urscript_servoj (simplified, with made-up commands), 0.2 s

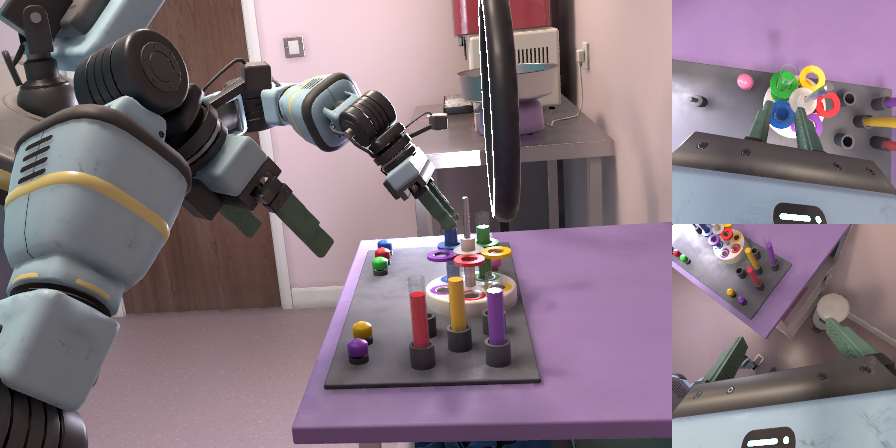R joints 98 44 -32 131 -91 99 27, 428 -153 278, 39 47 -79, 77 -64 0, 110. L joints 140 71 -113 115 -109 60 47, 557 367 137, 57 -2 -82, -5 -100 -1, 31. Torso joints 405. Camera 641 -867 482, -21 94 -26, 98 19 -11
right: servoj([1.7086, 0.7718, -0.5660, 2.2803, -1.5944, 1.7293, 0.4767])
right: rq_move(0)
left: servoj([2.4398, 1.2349, -1.9764, 2.0123, -1.9039, 1.0556, 0.8234])
left: rq_move(183)
set_torso([0.405])

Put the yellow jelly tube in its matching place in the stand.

sync()
